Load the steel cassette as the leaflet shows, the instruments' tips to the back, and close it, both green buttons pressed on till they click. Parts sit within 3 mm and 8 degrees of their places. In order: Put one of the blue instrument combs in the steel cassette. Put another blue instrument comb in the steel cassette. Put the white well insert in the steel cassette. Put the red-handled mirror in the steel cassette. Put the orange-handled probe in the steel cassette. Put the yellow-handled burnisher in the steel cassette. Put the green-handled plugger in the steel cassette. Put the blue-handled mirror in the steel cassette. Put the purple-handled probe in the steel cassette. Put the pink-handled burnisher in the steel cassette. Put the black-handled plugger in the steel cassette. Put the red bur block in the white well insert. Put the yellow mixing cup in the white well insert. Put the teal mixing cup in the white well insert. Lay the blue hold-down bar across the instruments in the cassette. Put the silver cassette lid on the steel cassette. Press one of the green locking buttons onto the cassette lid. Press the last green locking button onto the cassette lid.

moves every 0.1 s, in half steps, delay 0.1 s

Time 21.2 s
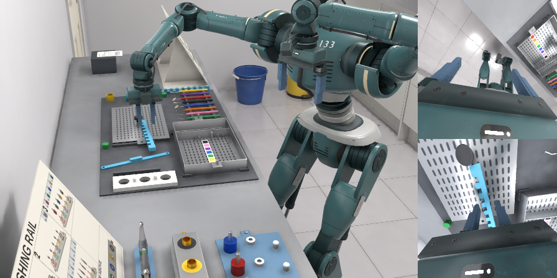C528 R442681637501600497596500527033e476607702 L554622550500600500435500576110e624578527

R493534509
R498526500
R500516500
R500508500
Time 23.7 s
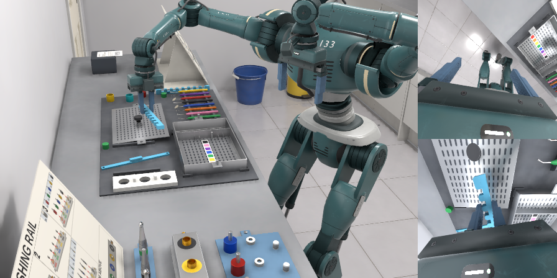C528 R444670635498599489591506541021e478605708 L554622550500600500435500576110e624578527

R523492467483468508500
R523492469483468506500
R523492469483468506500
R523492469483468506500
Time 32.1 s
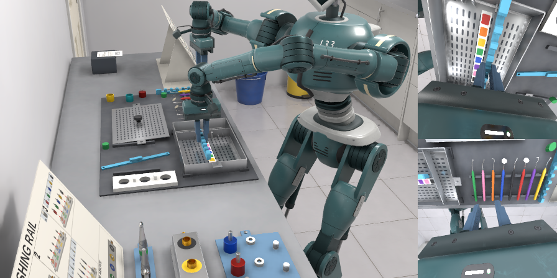C528 R489650678499600499462500592033e507624746 L490681601500600501402501481011e553600568

Le500502500
L500500500
L500502500
L500506500502502500500
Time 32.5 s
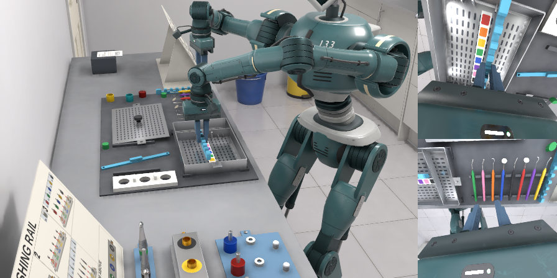C528 R489650678499600499462500592033e507624746 L490680601500600500402500481011e553600568

L500508502
L500508500
L500508500e499512494
L500506498e501516490
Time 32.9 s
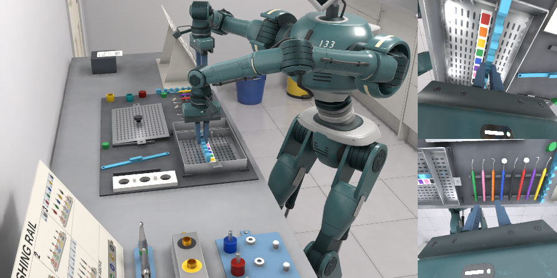C528 R489650678499600499462500592033e507624746 L491682601501600501402501482011e553601568

L500506496e501512492
L500506498
L500508500
L500510500
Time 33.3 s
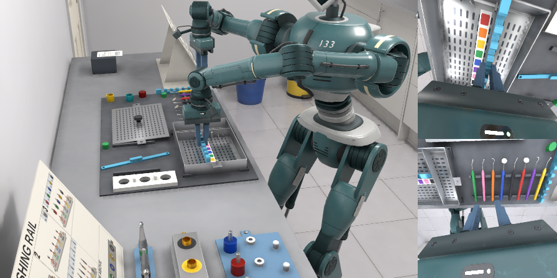C528 R489650678499600499462500592033e507624746 L491684600501600501402501482011e553604566

L500512500
L500512500
L500510502
L500510502
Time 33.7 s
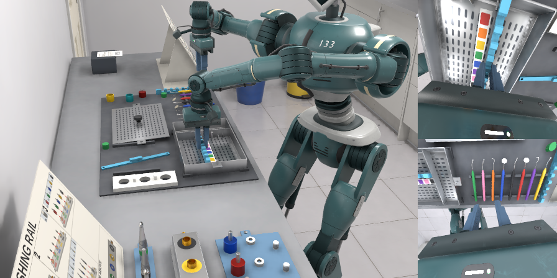C528 R489650678499600499462500592033e507624746 L491686600501600501402501482011e552606566

L500512500
L500508500
L502504500
L502504500
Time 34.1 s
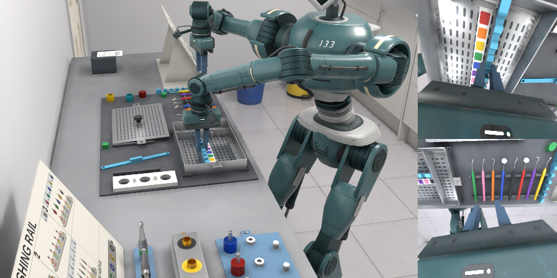C528 R489650678499600499462500592033e507624746 L490688601501600501402501482011e552607567

L500506500
L500510500
L500510500
L500510500
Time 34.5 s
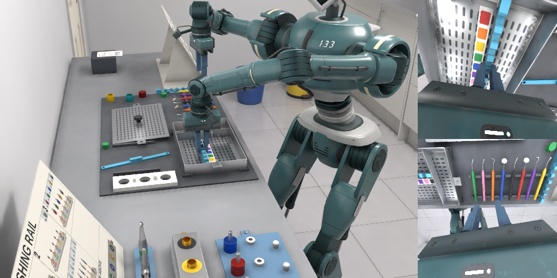C528 R489650678499600499462500592033e507624746 L491690600501600501402501482011e552608567

L500508500
hold
L500502500
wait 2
L500502500500500500510
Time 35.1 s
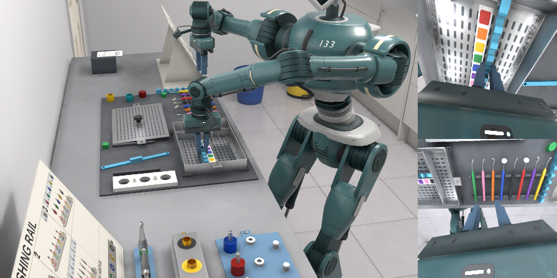C528 R489650678499600499462500592033e507624746 L491691600501600501402501482011e552609567

L500502500500500500509
hold
hold
L500490502
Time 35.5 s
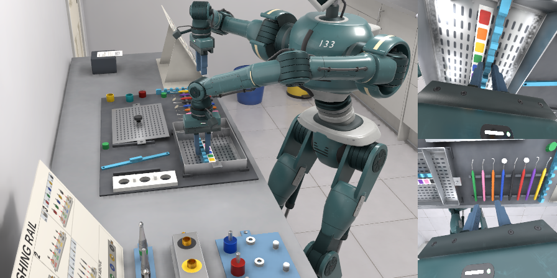C528 R489650678499600499462500592033e507624746 L491691600501600501402501482020e552609567

L500468500
L504440502
L513416505
L525406511
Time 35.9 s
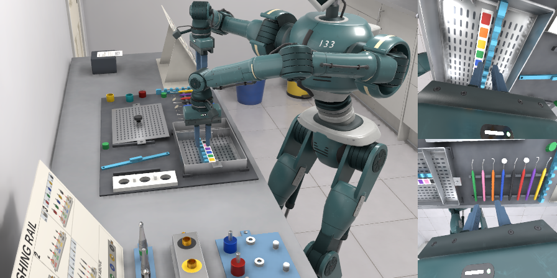C528 R489650678499600499462500592033e507624746 L491682601500600501402501482020e553605566

L542408518
L548424519
L540446516
L525468511
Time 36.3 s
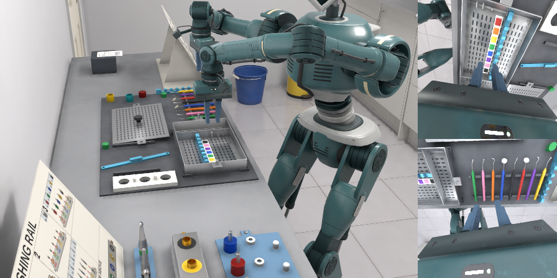C528 R489650678499600499462500592033e507624746 L500664604500600501402500482020e558591562

Le506484501
L502498502
hold
hold
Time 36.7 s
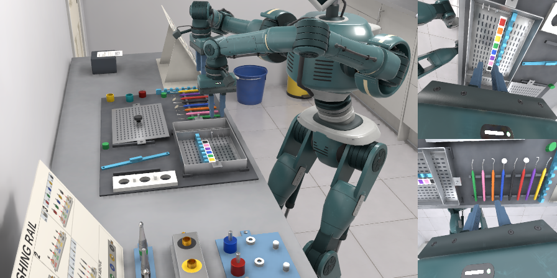C528 R489650678499600499462500592033e507623746 L502661605500600501402501482020e560587562

B500500497
B500501488
B501503474
B502505459
B502506448
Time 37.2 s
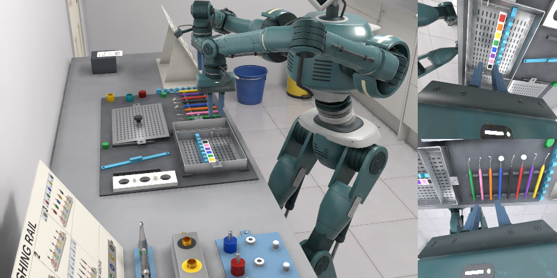C528 R490650681499600499465500594033e511623748 L501661609501600501401501486020e557587563

B502507438
B503507432
B503507427
B503507427
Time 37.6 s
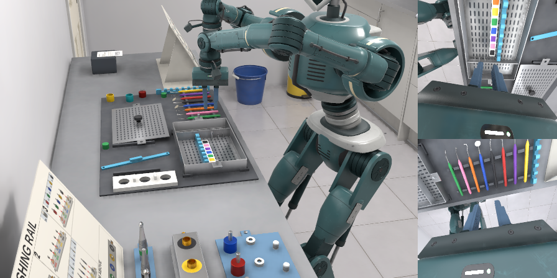C528 R500650697499600499483500599033e532623759 L497661624501600501400501504020e544587569

B503507432
B502507437
B502506446
B502505457
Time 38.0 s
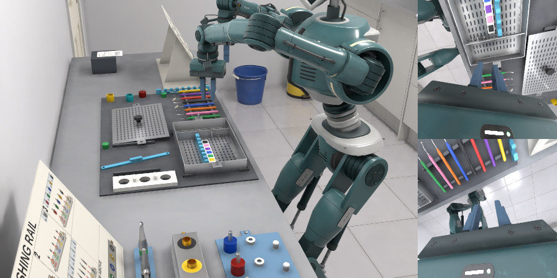C528 R513650713499600499504501600033e558623767 L495661642501600500403501525020e530587578

B501503470
L499500498 B500502484
hold
hold
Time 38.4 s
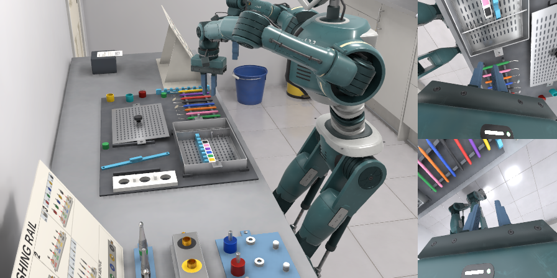C528 R521650719499600500514501599033e571623769 L496661650501600500406501534020e524587583

hold
hold
hold
E510500
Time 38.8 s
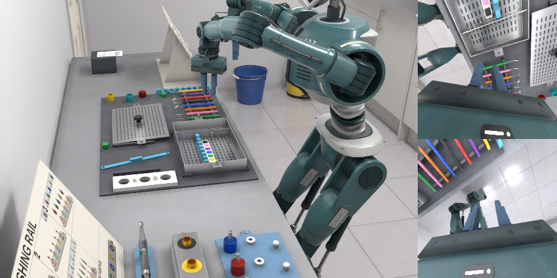C528 R521650719499600500513500599033e571623769 L496661650501600500406501534020e525587583

E535500
E568500
E598500
E614500
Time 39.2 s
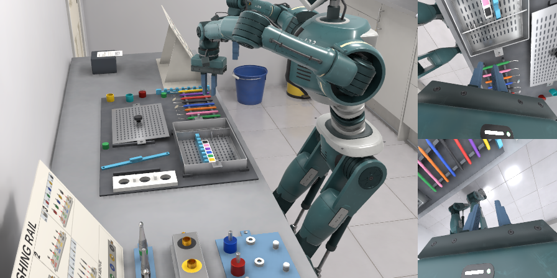C528 R521650719499600500513500599033e571623769 L496661650501600500406501534020e525587583

E611500
E589500
E555500
hold
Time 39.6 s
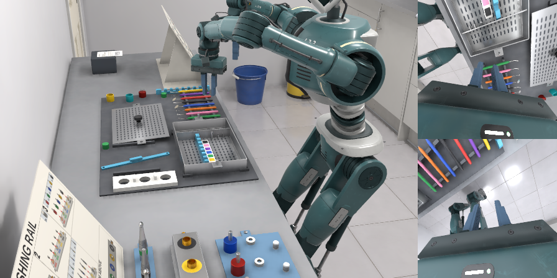C528 R521650719499600500513500599033e571623769 L496661650501600500406501534020e525587583

hold
hold
hold
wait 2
R482508503502498500500 L505498478
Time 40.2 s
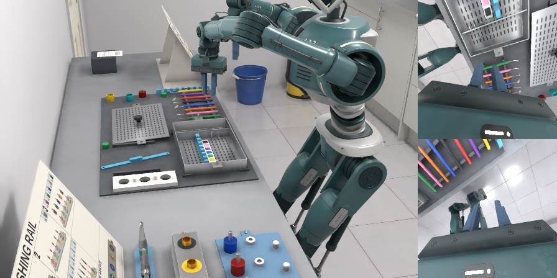C528 R521650719499600500513500599033e571623769 L496661650501600500406501534020e525587583

R460516508502494500497 L512498455500502500500
R435526513504490500500 L518496427500504500500
R417534516506488500500 L523494407500506500500
R407538517508488500500 L525494399500506500500
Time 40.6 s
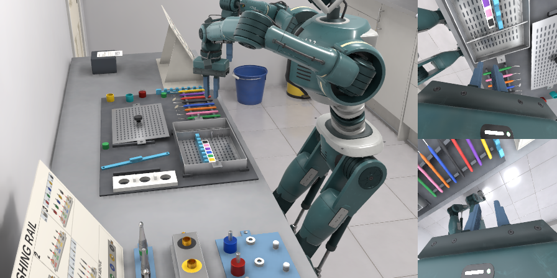C528 R513653721499600501509499600030e566621768 L498661641501600500406500535020e526585574

R405538519508486502496 L527494397500506500500e533482405
R405538519506486502500 L527494397500506498500e541484408
R405538519506486502500 L529494397498504498500
R403538519508486502500 L527494393498504500500
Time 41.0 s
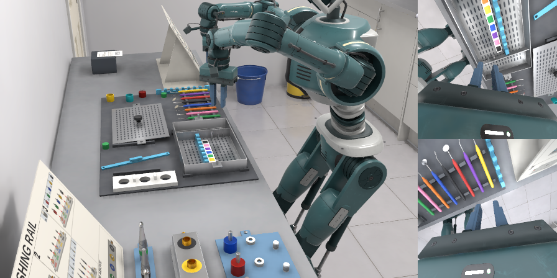C528 R492662724499600506500494600026e553616766 L504659619500600501408500540020e533581553

R403538519508488502496e431480469 L527494393500506500500
R403538519508488500500e430484465 L527494395500506498500
R401536519506486502500e430494461 L527494395498506498500
R407540517506486502500e436500459 L527494397498506500500
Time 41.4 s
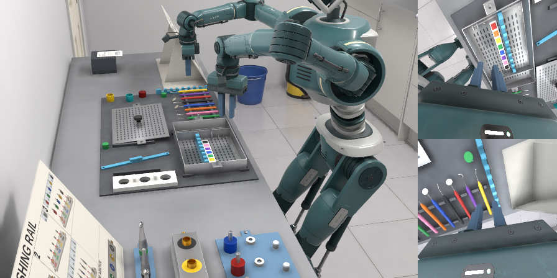C528 R471670728498599511490489599022e538613759 L510658595500600501410500543020e545582532

R417540516506488502500 L527494397498506500500
R443536511504492502500 L527494397498504498500
R470532507502496502497 L527494395500504498500
R488520503502498502497 L527494397500506500500e591538446
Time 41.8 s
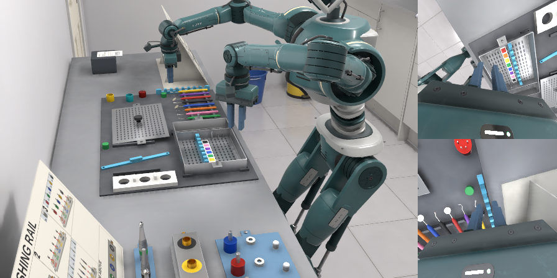C528 R454679731497599514482485597022e526614751 L516657573501600501412500547020e562588515

L527494395498506500500e588540456
L527492397498506500500e582546466
L525494405e573550474
L518496425498504500500e553538485
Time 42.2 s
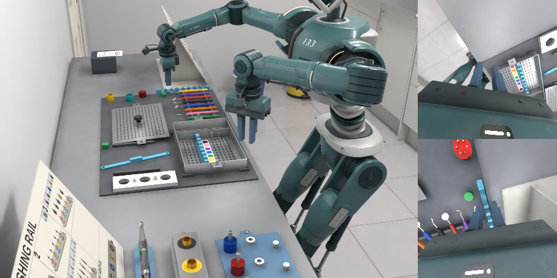C528 R453681732496599515481484597019e525614750 L522655551501600501414500551020e582598505

L511496448
R500500500 L505496474
hold
hold
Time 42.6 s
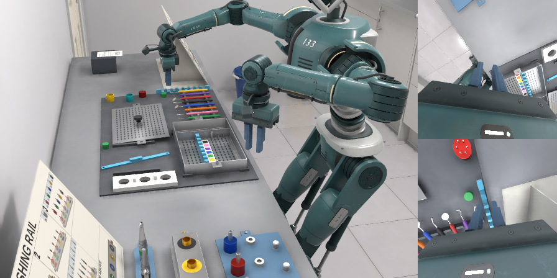C528 R453681732496599515481484597019e525615750 L526655539500600501415500553020e591604502

hold
R500522500
R502542498
R502544498
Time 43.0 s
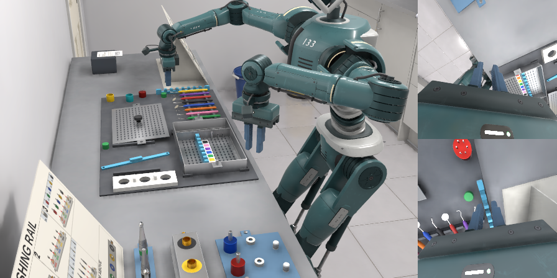C528 R453683732496599515481484597019e524615750 L526655539501600500415500552020e591604502

R500534500
R500518500498502500500
R500506500
R500500500500500500500
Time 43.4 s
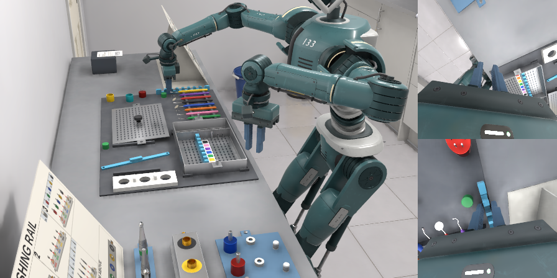C528 R453690732496599515481485597019e524618749 L525655539501600500415500552020e591604502

R500500500500500500487
R500500498500500500500
hold
R500500500
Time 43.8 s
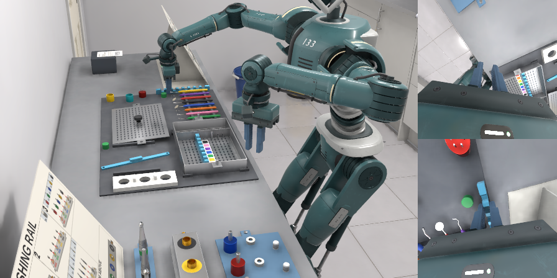C528 R453690732496599514482485597012e524618749 L525655539501600500415500552020e591604502

R500496500
R500486500
R500472500
R500468500
